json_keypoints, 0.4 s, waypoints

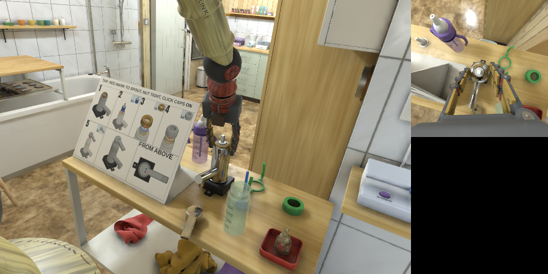R 581 263 154, 33 28 -90, 65 -76 0, 53. Camera 141 -274 503, 52 74 -43, 84 -54 8
{"arm": {"points": [541.6, 229.2, 261.8, 557.1, 290.9, 153.7, 604.6, 235.8, 153.6]}}

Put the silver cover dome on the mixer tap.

{"arm": {"points": [542.2, 228.5, 263.1, 551.9, 297.7, 155.6, 611.2, 228.9, 155.0]}}
